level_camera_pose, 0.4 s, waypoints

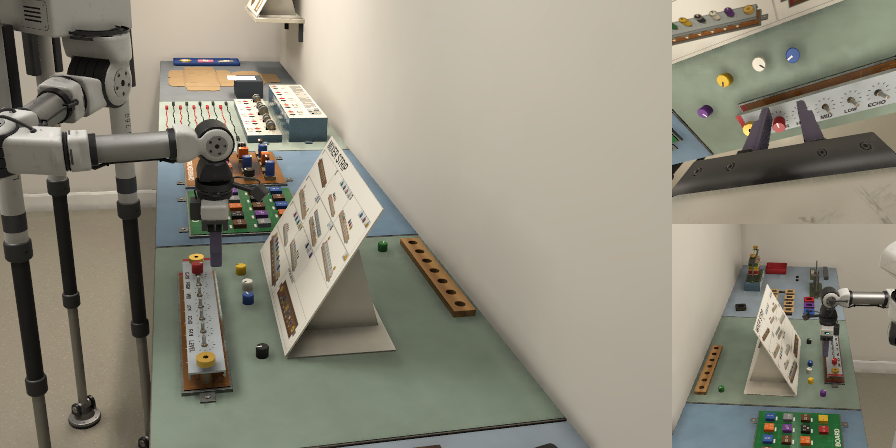R -201 581 1213, 0 100 0, 14 0 -99, 36. Base. Camera 670, 2 39 92, 100 -4 0
R450645553500600500514500401036 B500500500

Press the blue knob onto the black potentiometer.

R454656552500600500514500401036
